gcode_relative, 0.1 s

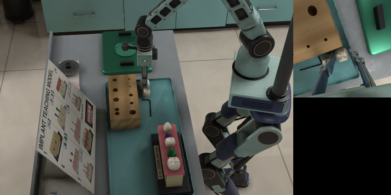R 457 86 37, 1 0 -100, 21 -98 1, 49. Camera 155 1427 1318, 15 -69 -71, -98 -21 0

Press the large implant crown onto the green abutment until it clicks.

G91 G1 X0.0 Y0.0 Z0.0 A0.0 B0.0 C0.0 S8.5
